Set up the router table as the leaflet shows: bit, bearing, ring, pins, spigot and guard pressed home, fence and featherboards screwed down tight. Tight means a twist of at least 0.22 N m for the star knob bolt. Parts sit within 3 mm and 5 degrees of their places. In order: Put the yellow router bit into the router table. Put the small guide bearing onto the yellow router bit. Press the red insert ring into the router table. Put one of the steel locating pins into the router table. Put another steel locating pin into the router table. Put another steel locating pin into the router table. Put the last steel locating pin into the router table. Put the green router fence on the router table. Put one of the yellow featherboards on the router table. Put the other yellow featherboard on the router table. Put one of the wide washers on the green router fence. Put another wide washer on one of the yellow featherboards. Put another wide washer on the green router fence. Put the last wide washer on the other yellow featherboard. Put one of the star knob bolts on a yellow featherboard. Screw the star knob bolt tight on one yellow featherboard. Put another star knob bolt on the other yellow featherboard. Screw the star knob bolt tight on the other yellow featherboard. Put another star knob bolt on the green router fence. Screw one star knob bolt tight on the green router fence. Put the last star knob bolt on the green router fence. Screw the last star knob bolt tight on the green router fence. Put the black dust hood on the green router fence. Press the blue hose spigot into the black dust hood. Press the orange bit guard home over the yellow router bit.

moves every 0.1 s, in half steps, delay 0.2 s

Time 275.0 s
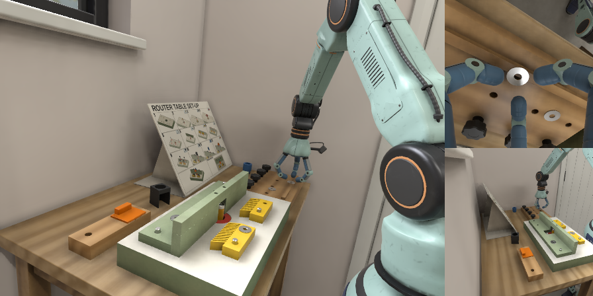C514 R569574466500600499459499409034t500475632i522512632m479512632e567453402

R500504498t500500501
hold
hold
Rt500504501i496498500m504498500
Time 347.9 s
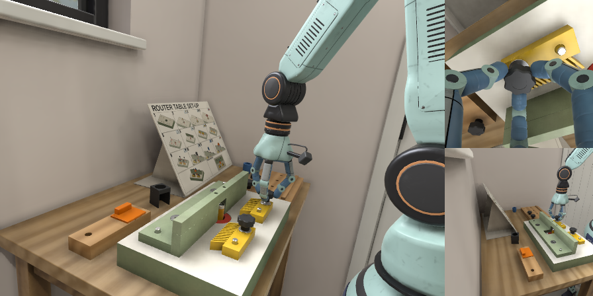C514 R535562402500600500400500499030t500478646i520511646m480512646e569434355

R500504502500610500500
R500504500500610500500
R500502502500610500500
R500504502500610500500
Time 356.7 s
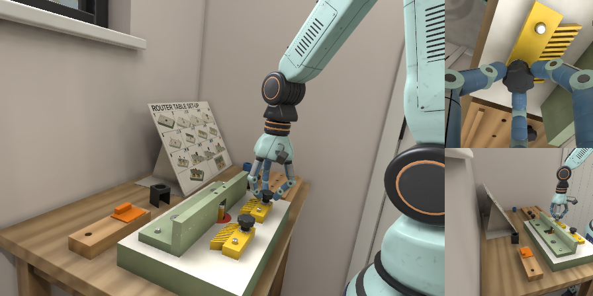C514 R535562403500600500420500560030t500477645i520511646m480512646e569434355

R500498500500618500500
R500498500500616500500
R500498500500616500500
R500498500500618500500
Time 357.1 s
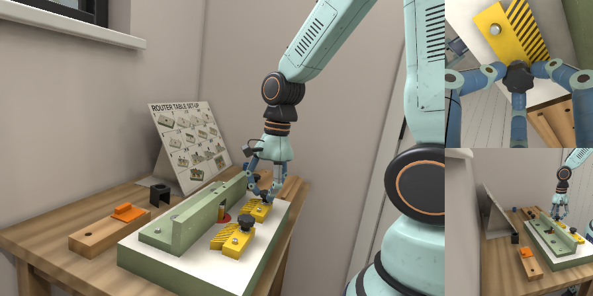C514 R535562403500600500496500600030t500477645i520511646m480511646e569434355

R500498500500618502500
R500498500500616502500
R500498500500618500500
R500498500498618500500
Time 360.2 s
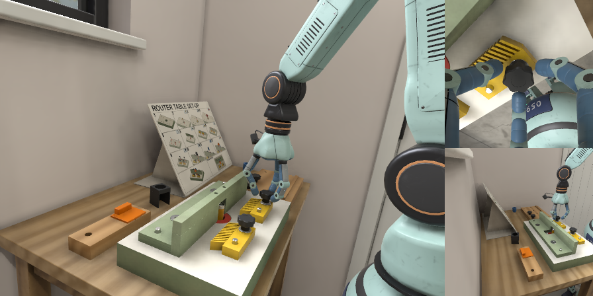C514 R535561403500600500600500505041t500472646i525514646m476514646e569434355

R500502500500384500500
R500500500500382500500
R500500500500384500500
R500500500502384500500
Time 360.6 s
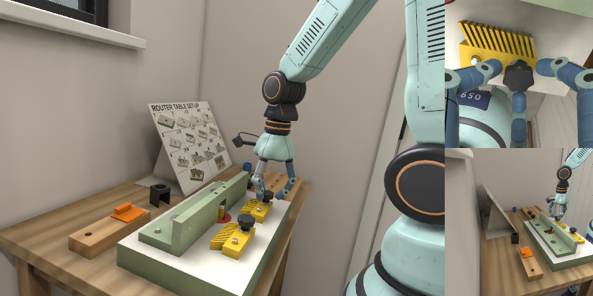C514 R535561402500600500559500581041t500471647i525515646m475514646e569434355

R500500500502384500500
R500500500500384500500
R500500500500384500500
R500500500500382500500
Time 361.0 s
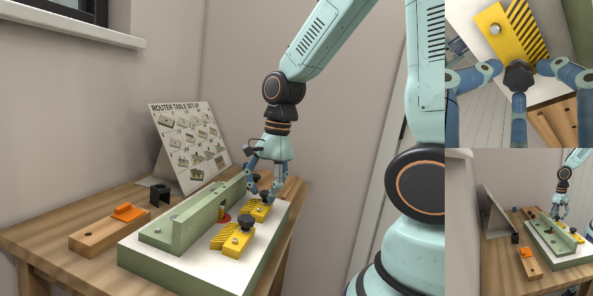C514 R535561403500600501474500597041t500471647i525515646m475514646e569434355

R500500500500384500500
R500500500502384500500
R500500500502384500500
R500500500500384498500
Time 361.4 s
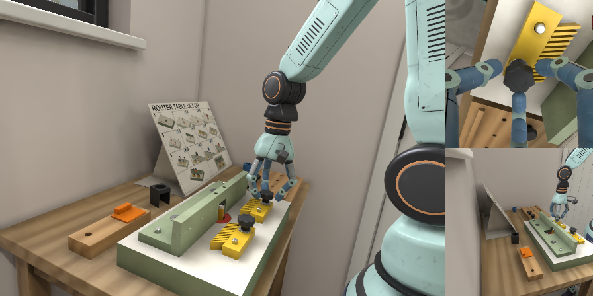C514 R535561403500600500409500541041t500471647i525515646m475514646e569434355

R500500500500384498500
R500500500500382500500
R500500500502382502500
R500500500502382500500
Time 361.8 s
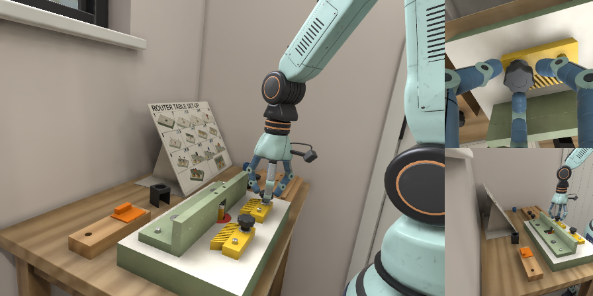C514 R535561403500600500411500455041t500471647i525515646m475514646e569434355

R500500500500384500500
R500500500500384500500
R502500500502394500500
R500500500502438500500
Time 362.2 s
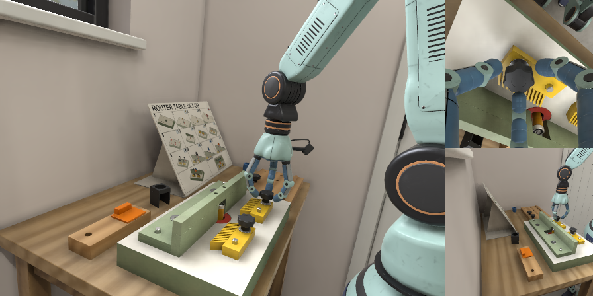C514 R535561402500600500479500402041t500471647i525515646m475514646e569434355

R500500500500478500500
hold
hold
hold
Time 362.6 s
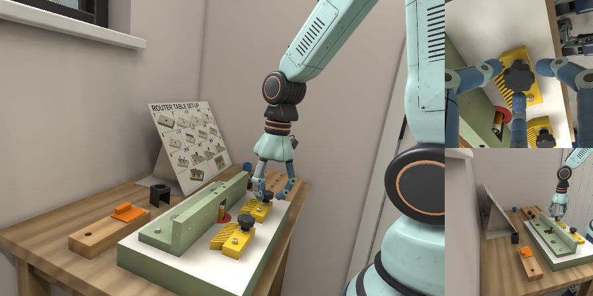C514 R535561403500600500529500404041t500471647i525515646m475514646e569434355

hold
R500502500
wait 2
Rt500501500
Rt500512500i490494500m510494500
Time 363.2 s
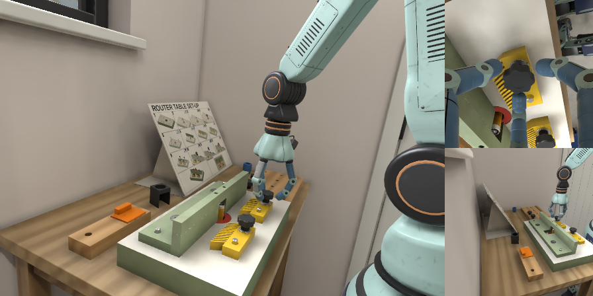C514 R535562403500600500529500404041t500471647i525515646m475514646e569434355

hold
Rt500502500i495497500m504497500
Rt500503497i497498497m504497497
Rt500509495i490494494m511493493
Rt500514493i485492491m516490490
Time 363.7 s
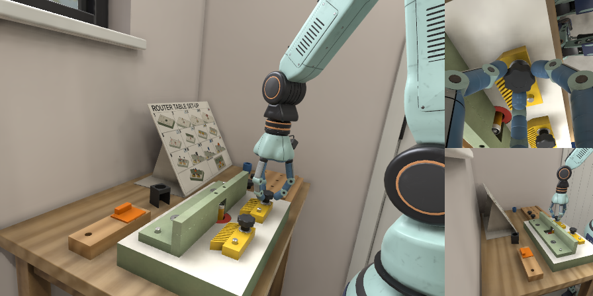C514 R535561403500600500529500404032t500477648i521512648m479513648e569434355

R500500500500532500500
R500500500500580500500i486492493m515491492
R500498500500608500500
R500498500498614500500t500512495m514490492
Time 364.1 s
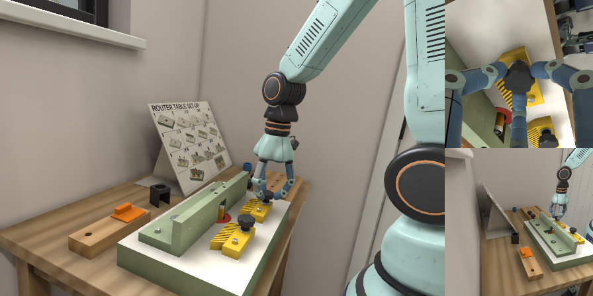C514 R535562403500600500520500402030t500477646i520511645m480512646e569434355

R500498500498616500500i486493493m514489492
R500498500500618500500
R500498500500616500500
R500498500500618500500
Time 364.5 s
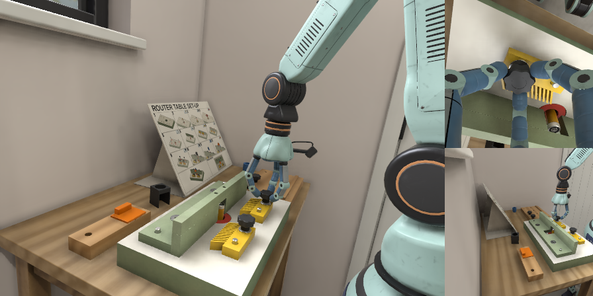C514 R535562402500600500439500420030t500477646i520511646m480513646e569434355

R500498500498618500500
R500498500498618500500
R500498502500616500500
R500498500500618500500
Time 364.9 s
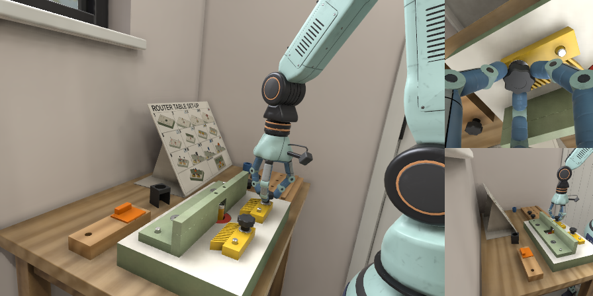C514 R535562402500600500400500497030t500477646i520511646m480513646e569434355

R500498500500618502500m513488493
R500498502500618500500
R500498500500618500500
R500500500500616500500
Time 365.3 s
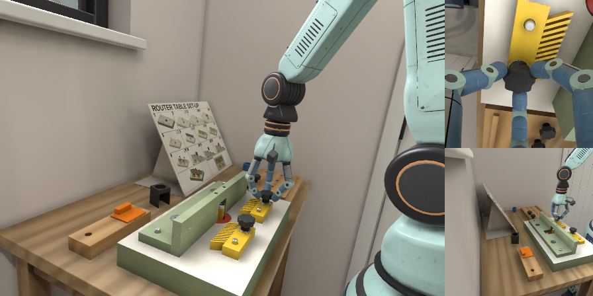C514 R535562402500600500435500576030t500477646i520511646m480512646e569434355

R502498500500618500500
R502498500500618500500
R502500500500616502500
R502498500500616502500
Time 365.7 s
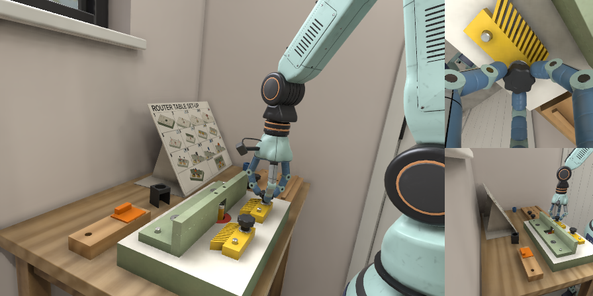C514 R535562402501600500519500598030t500477646i520511645m480512646e568434355

R502498500500616500500
R500500500498616500500
R500498500498616500500i485495493m512488492
R500498500500618500500
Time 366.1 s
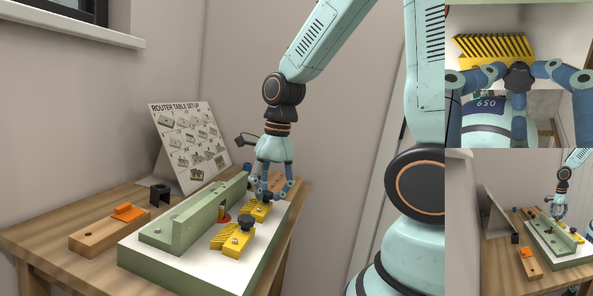C514 R535562403500600500588500547030t500477646i520511645m480512646e569434355

R500500500500618500500
R500498500500616500500i487493494
R500498500500586500500
R500498498500538500500
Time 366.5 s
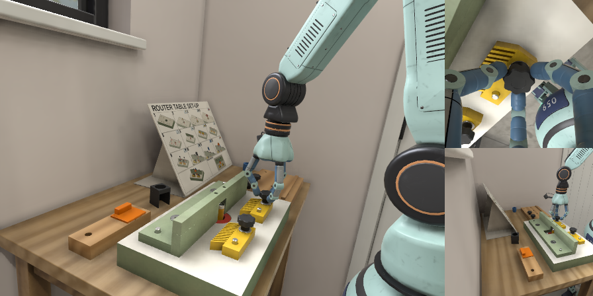C514 R535562403500600500592500461030t500477646i519512645m479511646e568434355

hold
hold
R500498500t500509496i491495496m510492495
Rt500503499i497499499m503498499
